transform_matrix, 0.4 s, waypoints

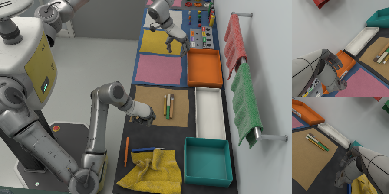R 543 -107 76, 2 0 -100, 100 0 2, 9, tips 17 33 122, 18 69 124, 7 47 80, -11 43 71. L 679 272 153, 0 0 -100, -96 28 0, 44, tips 14 -20 134, 25 -81 135, 6 -81 135, -11 -82 131. Base. Camera 608 -766 1036, -5 64 -77, 100 7 0
right matrix: -0.003 1.000 0.017 0.543 1.000 0.003 0.004 -0.107 0.004 0.017 -1.000 0.076; gripper: 0.009; thumb: 0.017 0.033 0.122; index: 0.018 0.069 0.124; middle: 0.007 0.047 0.080; ring: -0.011 0.043 0.071
left matrix: -0.277 -0.961 -0.002 0.679 -0.961 0.277 0.001 0.272 -0.001 0.002 -1.000 0.153; gripper: 0.044; thumb: 0.014 -0.020 0.134; index: 0.025 -0.081 0.135; middle: 0.006 -0.081 0.135; ring: -0.011 -0.082 0.131
base: 0.000 0.000 0.000

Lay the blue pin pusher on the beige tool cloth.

right matrix: -0.017 1.000 0.007 0.505 1.000 0.017 -0.006 -0.172 -0.006 0.007 -1.000 0.087; thumb: 0.017 0.034 0.122; middle: 0.006 0.047 0.080
left matrix: -0.277 -0.961 -0.002 0.678 -0.961 0.277 0.002 0.271 -0.001 0.002 -1.000 0.154; gripper: 0.045; ring: -0.011 -0.081 0.131
